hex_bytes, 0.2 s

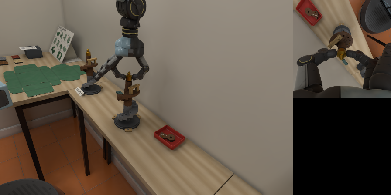R -50 318 698, 0 100 0, -100 0 -7, 23, tips 0 -26 158, 30 125 157, 0 20 160, -30 124 158. Camera 550, 4 50 86, 100 -9 0

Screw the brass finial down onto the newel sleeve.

7FB8108037FF801A2DF5F8008137FF8007B18438007BE7EC8007DA826
